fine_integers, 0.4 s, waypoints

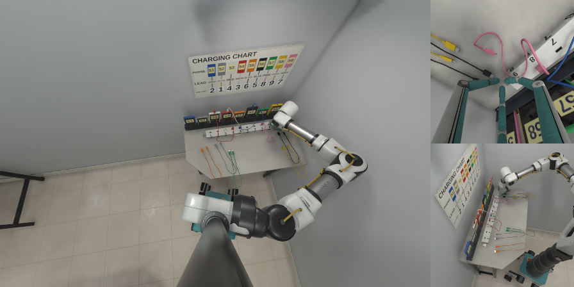R 632 -311 59, 18 -9 -98, 83 55 10, 14, tips 0 -13 199, 11 7 199, -11 6 199. Base. Camera 38 2 1080, 35 8 -93, 20 -98 -1
63198,-31141,5900,13950,25811,53,1358,0,-1327,19946,1149,661,19946,-1136,641,19936,0,0,0

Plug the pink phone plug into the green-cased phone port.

63191,-31175,5313,13940,25806,59,1397,0,-1333,19943,1163,658,19941,-1140,656,19932,3,8,0
